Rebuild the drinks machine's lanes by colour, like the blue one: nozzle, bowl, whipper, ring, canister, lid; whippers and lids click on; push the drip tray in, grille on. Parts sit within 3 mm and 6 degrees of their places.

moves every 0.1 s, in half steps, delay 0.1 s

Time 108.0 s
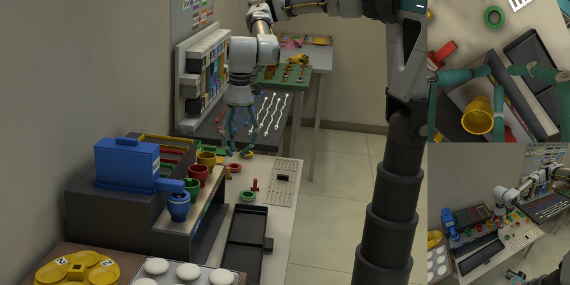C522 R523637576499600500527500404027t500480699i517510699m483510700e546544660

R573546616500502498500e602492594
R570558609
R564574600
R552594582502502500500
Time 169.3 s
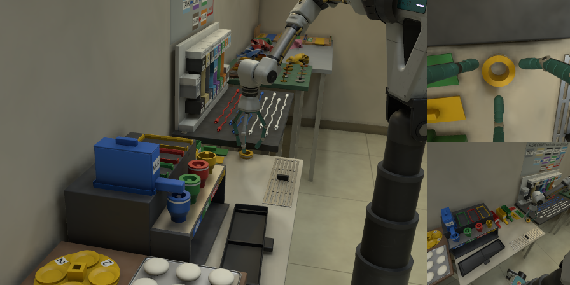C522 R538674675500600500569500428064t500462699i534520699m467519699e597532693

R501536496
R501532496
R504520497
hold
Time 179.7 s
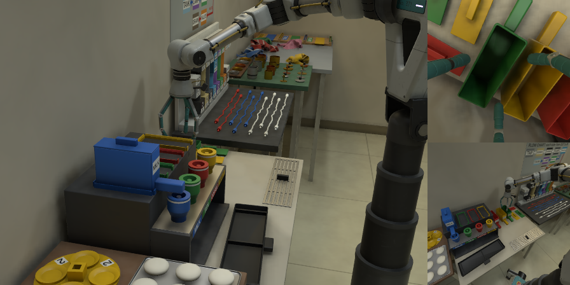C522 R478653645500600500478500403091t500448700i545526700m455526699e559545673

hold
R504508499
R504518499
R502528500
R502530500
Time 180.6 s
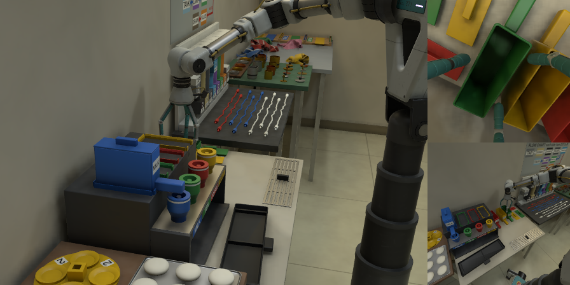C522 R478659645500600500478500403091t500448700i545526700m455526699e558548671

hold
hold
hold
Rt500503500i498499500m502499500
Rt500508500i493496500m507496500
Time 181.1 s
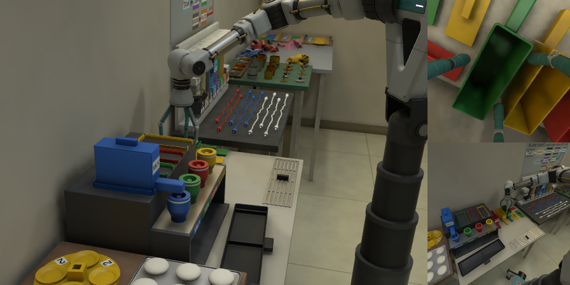C522 R478661645500600500478500403091t500448700i545526700m455526699e558548671

Rt500512500i490494500m510494500
Rt500512500i490494500m510494500
Rt500501500i495497500m505497500
Rt500508498i491494498m510493498
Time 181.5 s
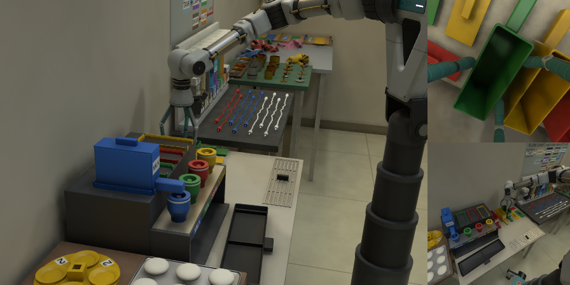C522 R478661645500600500478500403073t500457700i537522700m463523700e558548671

Rt500517496i481487495m520487495
Rt500526494i474483492m525483493
Ri480484494m521482494
Rt500529494i482480494m516480495
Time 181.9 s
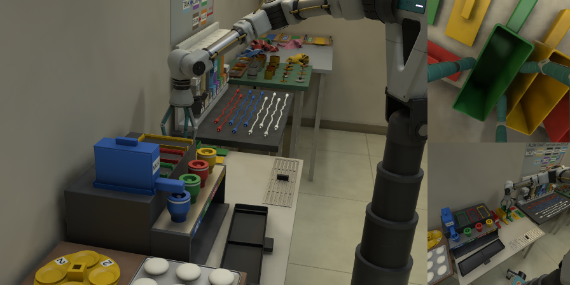C522 R478661645500600500478500403060t500458699i527521698m474521698e558548671

Rt500526495i486479495m513479495
Ri487478495m512479495
Ri488477495m511478495
Rt500527495i489477496
Ri490478496m510479496
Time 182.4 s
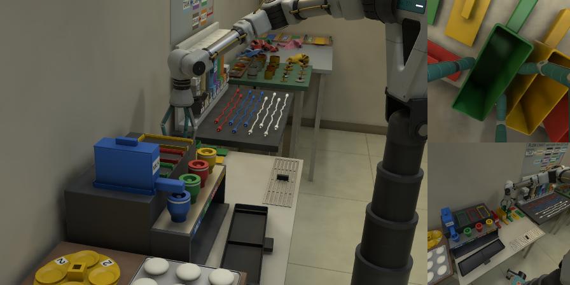C522 R478661645500600500478500403059t500457699i526520698m474519698e558548671

hold
Ri491478495m508479496
R504494497
Ri493477496m507479496
hold
Ri494478495m506478496
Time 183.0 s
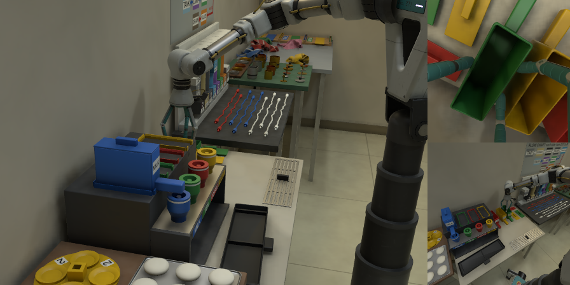C522 R478661645500600500478500403059t500455699i527518698m474518698e558548671

hold
hold
R502472500
R502446500e504476509
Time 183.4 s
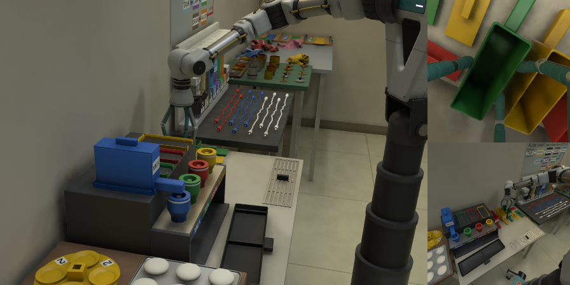C522 R478660645500600500478500403059t500455699i527517698m474517698e558548671

R502410500e507462517
R504386497
R503368493
R502362487
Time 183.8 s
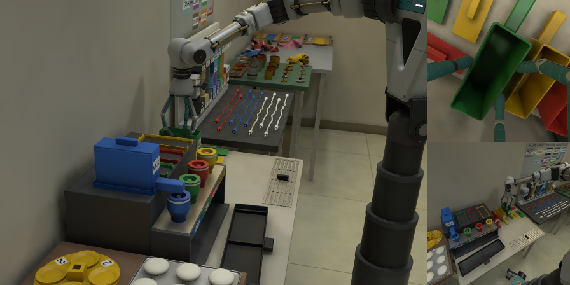C522 R477649645499600500478500403059t500454699i527517698m474517698e560543674

R501362473
R498368456
R495382430
R490398408e460474471
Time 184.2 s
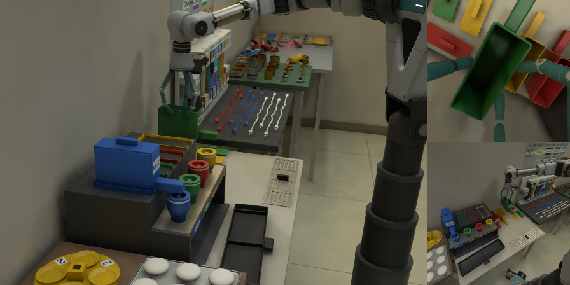C522 R477624640499600500477500403059t500454699i527517698m474517698e561536676

R489420390
R487436378
R485448370
R484454367
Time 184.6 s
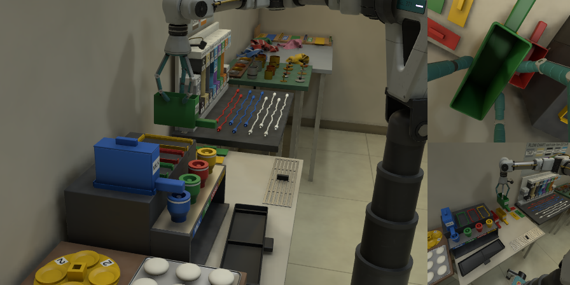C522 R475613625500600500477500403059t500454699i527517698m474517698e555533671

R484456365
R486458366e437488425
R486458366e440484422
R486458366
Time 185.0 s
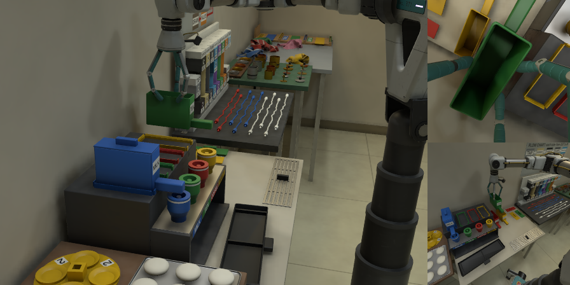C522 R471605600500600500477500403059t500454699i527517698m474517698e542531657

R486458366
R486458366
R486456366
R486458366
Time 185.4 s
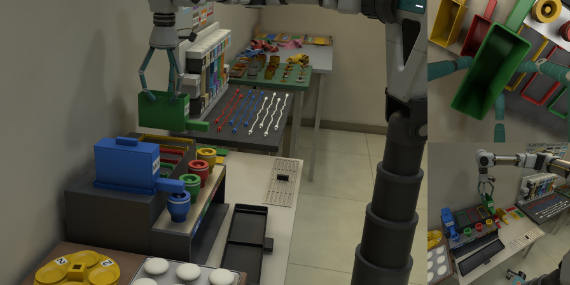C522 R469599581500600500477500403059t500454699i527517698m474517698e534530645

R486458366e459480392
R484458367e464478387
R484458367e469476382
R486462366e474482375
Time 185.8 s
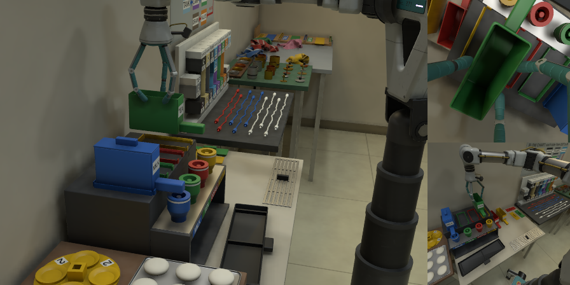C522 R465593559500600500477500403059t500454699i527517698m474517698e527526627

R486476366e479488370
R487494368e486496366
R490532386e494512383
R493564412
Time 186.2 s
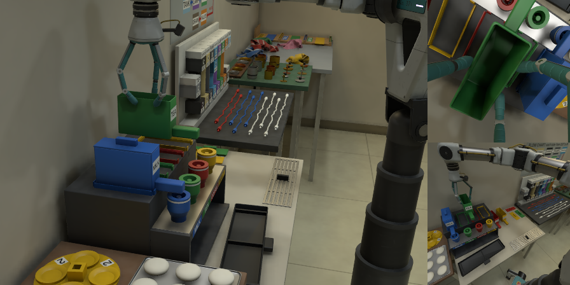C522 R462589537500600500477500403059t500454699i527517698m474517698e523524606

R496576446
R499568472
R502544489t500531494i494479496m505479496
hold
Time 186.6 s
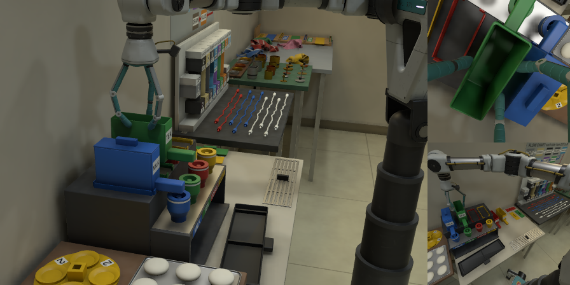C522 R461600525500600500477500403059t500454699i527517698m474517698e523529594

hold
hold
hold
hold
R502498498502500498500
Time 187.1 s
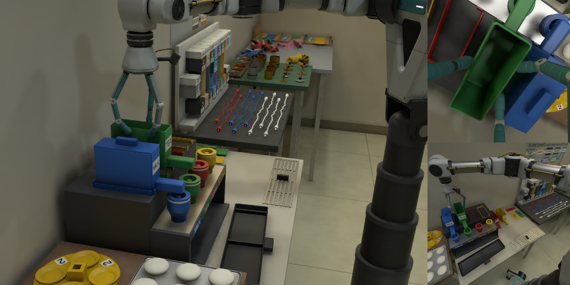C522 R461603525500600500478500403059t500454699i527517698m474517698e523531594

R502500498501500496500
R501504496501500496500
R502508498
R504510499
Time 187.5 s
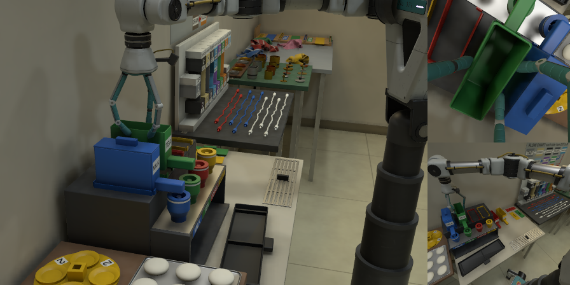C522 R461604525502600500478501403059t500454699i527517698m474517698e523531592

R504512499
R504512499
R502512500
R502512498
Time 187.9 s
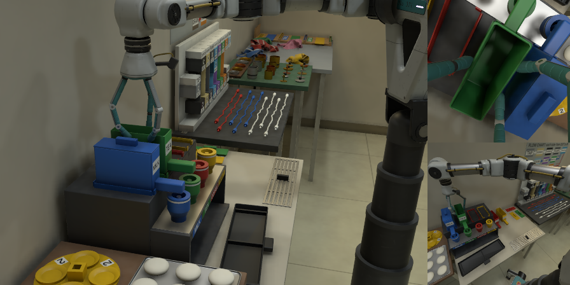C522 R461607525502600500478501403059t500454699i527517698m474517698e523533592

R504510499
R504506497
R504502499
hold
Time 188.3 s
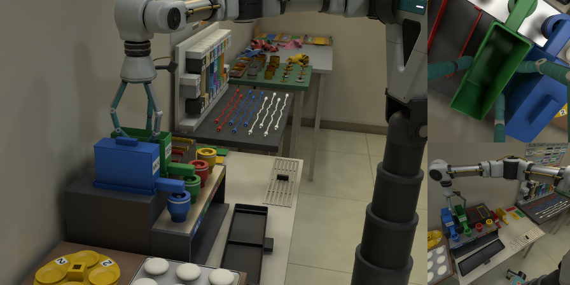C522 R460608525502600500478501403059t500454699i527517698m474517698e523533591

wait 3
R504500499
hold
hold
R504500499t500516498i496492499m504492499
Rt500501500i500500501m500500501
Rt500499500i501500500m499500500
Rt500498500i502500500m498500500
Rt500498500i503500500m497500500
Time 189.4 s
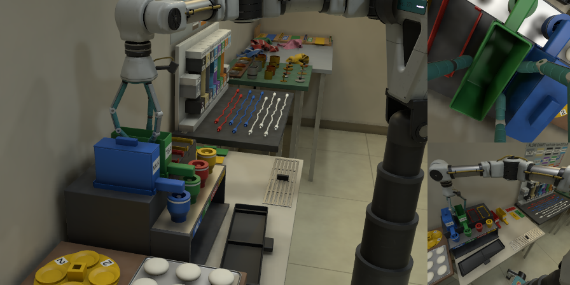C522 R461608525502600500478501403063t500452699i527519699m473519698e523534592

Rt500498500
Rt500492500i514506500m486506500
Rt500491500i520509500m480509500
Rt500495500i514506500m486507500
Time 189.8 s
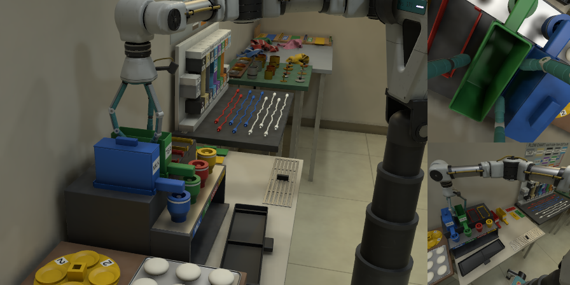C522 R461609525502600500478501403079t500446699i536522699m464522699e524534591

Rt500501500i505502500m495502500
R504484499t500503500m500500501
R504462499t500504500
R504436509
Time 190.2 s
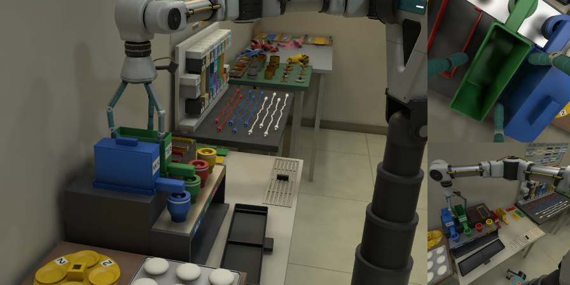C522 R461608525502600500478501403094t500445699i546526699m455526699e523534592

R507414525e497458527
R511428557e495462558
R517468588e497484592
R520512614500498500500e505508621
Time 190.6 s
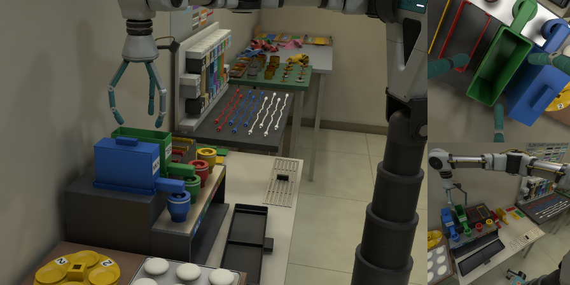C522 R461596530502600500478501403092t500447699i546526699m455527700e523528597

R522538624
R523548628
R522550626
R522552626
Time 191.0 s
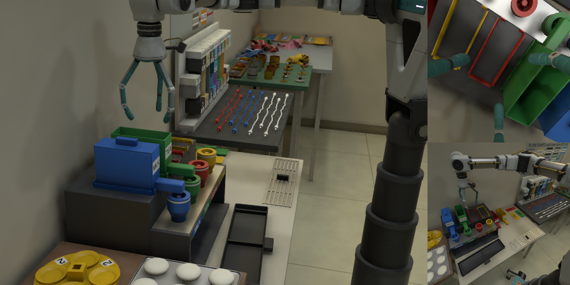C522 R464602551501600500478500402092t500447699i546526699m455527700e525530618

R522550626500498500500
R522552626e540520604
R522550626e546516601
R522552626e546514593
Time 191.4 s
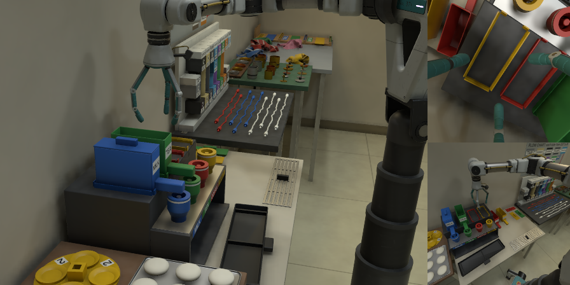C522 R468611572501600500479500402092t500447699i546526699m455527700e531535637

R522552626
R522552626
R522550626500498502500
R522550626
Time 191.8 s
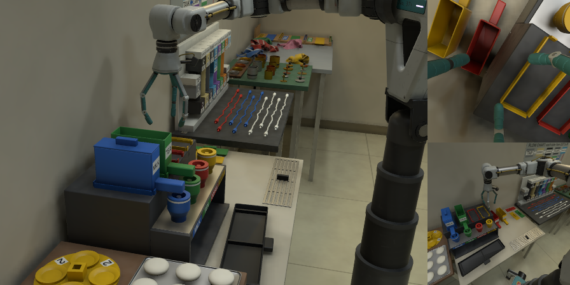C522 R471620594501600500479500402092t500447699i546526699m455527700e539537652

R522550626
R521556620
R520570612e546510548
R515588589500498500500
